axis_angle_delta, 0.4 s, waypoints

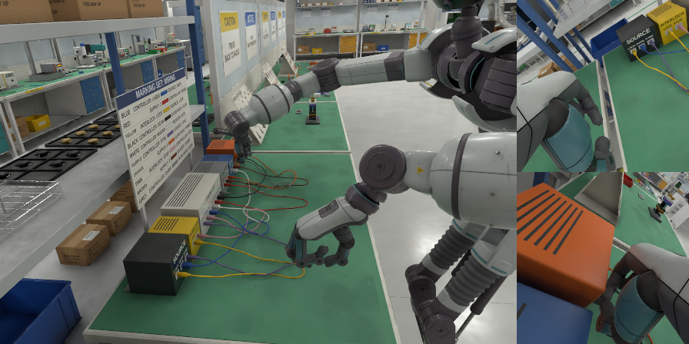R 808 -419 44, 0 0 -100, -15 -99 0, 0, tips 23 51 133, 28 69 135, 9 55 81. L 488 496 187, 0 1 -100, -99 -17 -1, 10, tips 24 -37 133, 26 -80 135, 8 -54 93. Base. Camera 508 1109 675, 14 -90 -40, -99 -13 -5

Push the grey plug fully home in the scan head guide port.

right position: 0.9 -0.1 -0.2; rotation: 0.38 0.20 0.90 0.2; gripper: 0.0; thumb: 0.6 2.4 -1.6; index: 0.4 -2.4 -1.6; middle: 0.0 0.1 -0.3
left position: 0.1 0.0 -0.1; rotation: 0.12 0.99 -0.05 0.1; gripper: 1.0; thumb: 0.0 0.0 0.0; index: 0.0 0.0 0.1; middle: 0.0 0.0 0.0
base: 0.0 0.0 0.0
